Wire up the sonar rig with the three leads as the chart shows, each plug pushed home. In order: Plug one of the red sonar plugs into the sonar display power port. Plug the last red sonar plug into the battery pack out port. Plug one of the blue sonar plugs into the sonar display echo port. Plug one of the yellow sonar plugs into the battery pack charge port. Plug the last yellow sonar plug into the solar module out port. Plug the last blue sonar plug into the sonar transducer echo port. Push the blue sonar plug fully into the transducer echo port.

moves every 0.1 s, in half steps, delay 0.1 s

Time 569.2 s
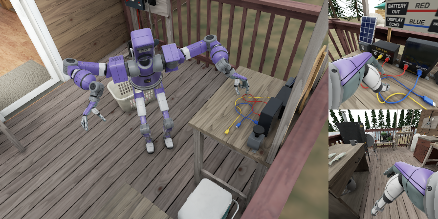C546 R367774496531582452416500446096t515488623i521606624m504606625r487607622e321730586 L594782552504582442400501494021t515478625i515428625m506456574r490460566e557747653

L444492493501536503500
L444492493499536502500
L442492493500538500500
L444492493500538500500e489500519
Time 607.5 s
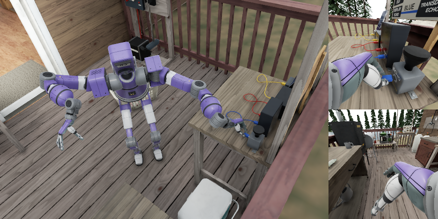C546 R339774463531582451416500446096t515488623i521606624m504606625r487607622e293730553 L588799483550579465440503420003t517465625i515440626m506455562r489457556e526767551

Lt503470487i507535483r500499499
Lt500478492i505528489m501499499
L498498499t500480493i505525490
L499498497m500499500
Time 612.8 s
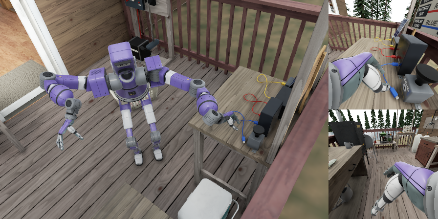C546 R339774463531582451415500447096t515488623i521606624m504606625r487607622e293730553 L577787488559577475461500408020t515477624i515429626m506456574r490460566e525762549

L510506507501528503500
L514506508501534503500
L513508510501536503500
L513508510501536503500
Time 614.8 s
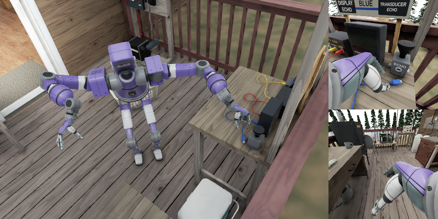C546 R339774463531582451416500447096t515488623i521606624m504606625r487607622e293730553 L588797494498581442400500504020t515477624i515429626m506456574r490460566e537760593

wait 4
L502500501
hold
hold
hold
L500508489
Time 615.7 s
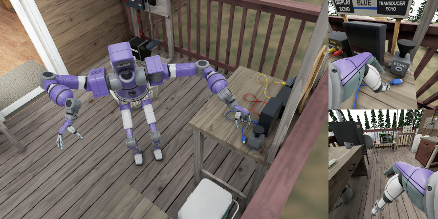C546 R339774463531582451415500447096t515488623i521606624m504606625r487607622e293730553 L588797494497582442400499504020t515477624i515429626m506456574r490460566e537760593

L500520476
L498530464
L498536460
L497536462e498506464
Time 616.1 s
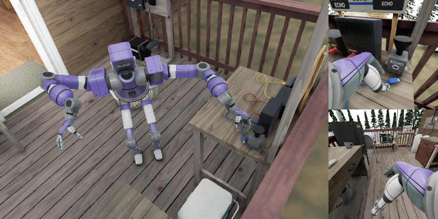C546 R339774463531582451415500447096t515488623i521606624m504606625r487607622e293730553 L587803487497582443400499504020t515477624i515429626m506456574r490460566e537763586

L498532473e498504475
L500520485
L501516494
L499508497
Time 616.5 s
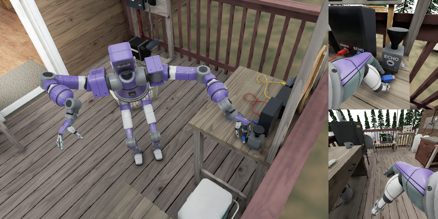C546 R339774463531582451415500447096t515488623i521606624m504606625r487607622e293730553 L587808483497582442400499504020t515477624i515429626m506456574r490460566e536764582

hold
hold
Lt500497500i500504500
Lt500495500i500506500
Lt500495500i500507500
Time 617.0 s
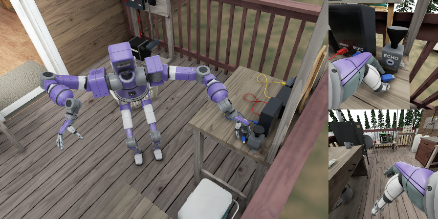C546 R339774463531582451415500447096t515488623i521606624m504606625r487607622e293730553 L587809483497582442400499504016t515475625i515431626m506456574r490460566e536764582

Lt500495500i500507500
Lt500495500i501507500
Lt500496500i501507500
Lt500496500i501508500
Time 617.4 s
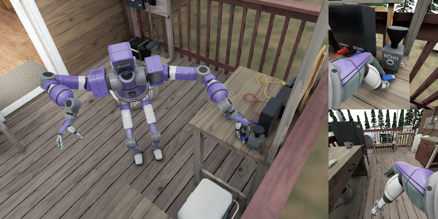C546 R339774463531582451415500447096t515488623i521606624m504606625r487607622e293730553 L587809483497582442400499504007t515470625i516438626m506456574r490460566e536764582

Lt500499500i500504499
Lt501486495i502516494m500500499r500500499
Lt503472489i505527487m500500497r500500497
Lt503471488i505526487
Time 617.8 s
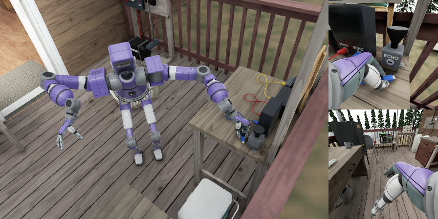C546 R339774463531582451415500447096t515488623i521606624m504606625r487607622e293730553 L587809483497582442400499504005t516469624i516442626m506456573r490460565e536764582

Lt501480493i503518493m500500497r500500497
Lt501483494i503515494m500500497r500500497
Lm500500497
Lm500500497r500500497
hold
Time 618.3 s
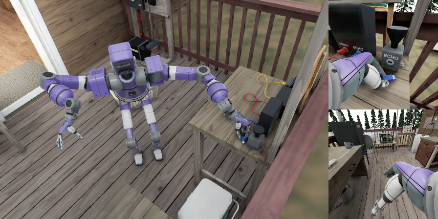C546 R339774463531582451415500447096t515488623i521606624m504606625r487607622e293730553 L587809483497582442400499504005t516468624i516441626m506456569r490459561e536764582

L500496500t501484495m500500497r500499497
L500484500
L500468500
L499452502500496500500m500500497r500499498
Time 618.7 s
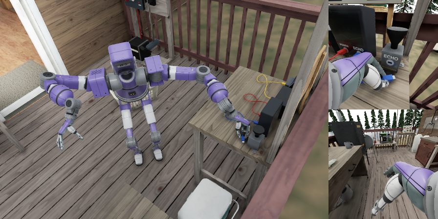C546 R339774463531582451415500447096t515488623i521606624m504606625r487607622e293730553 L587806483497582442400499504005t515468624i517441626m506456566r490459558e536763582

L497444501500490500500
L495452502500480500500
L490468502500470500500
L489482504500466500500t502480493i502520492m500499500r500499500
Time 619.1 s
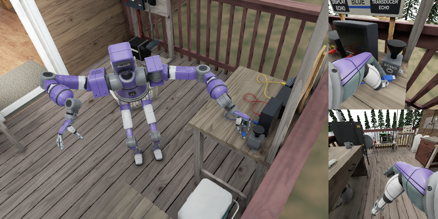C546 R339774463531582451415500447096t515488623i521606624m504606625r487607622e293730553 L587796483503582442400499493005t515468624i517441626m507456563r490458556e536762581

L489488504500464500500t503476491i503523490
L489492504500462500500t503473489i505526488
L488496503500462500500t504470487i506529485
L488502503500462500500t504467485i504532482
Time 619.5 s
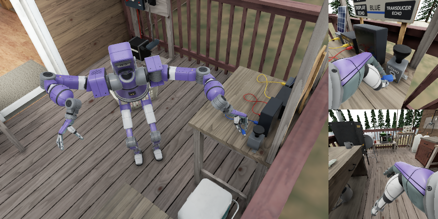C546 R339774463531582451415500447096t515488623i521606624m504606625r487607622e293730553 L585793485519581445406499466005t515468624i518441626m507455563r490457556e535762575

L488504503500462500500t505466484i506534481
L490508502502464501500
L490510502502464501500t505469486i506530484m500500499
L488512503500464500500t504476490i504524489r500500499e487502455
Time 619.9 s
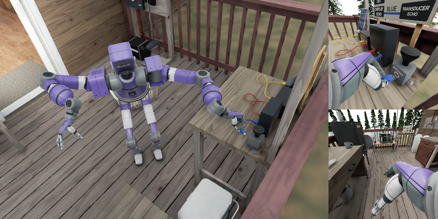C546 R339774463531582451415500447096t515488623i521606624m504606625r487607622e293730553 L583794486533582453419499442004t515468624i516442625m507455563r490457556e533764566

L488514503501464498500t503482494i503517493e485498454
L493514501502466501500
L497514497502470501500t503484495i502516494
L510514487500478500500
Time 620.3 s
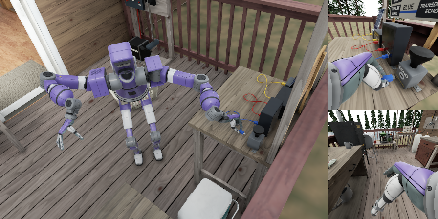C546 R339774463531582451415500447096t515488623i521606624m504606625r487607622e293730553 L581797487544582463437499423005t515468624i516441625m507455562r490457555e529764556

L521512481500488500500r500500501
L523508482500494500500
L516504487t502480493i502520492
Lt502482494i502518493
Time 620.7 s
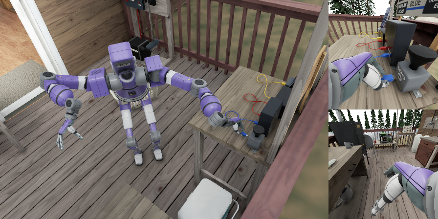C546 R339774463531582451415500447096t515488623i521606624m504606625r487607622e293730553 L585800483547582467444499417005t516468624i517441626m507455562r490457556e525765548

L503500499t502484495i502516494
hold
L500500500
hold
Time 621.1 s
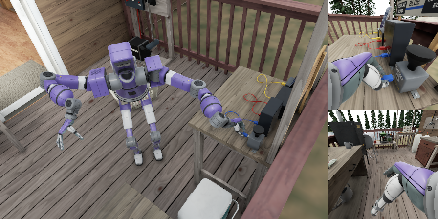C546 R339774463531582451415500447096t515488623i521606624m504606625r487607622e293730553 L586800483547582467444499417005t516468624i516441625m507455562r490457556e525765548

L501500498500502500500
L504500495502504501500
hold
hold
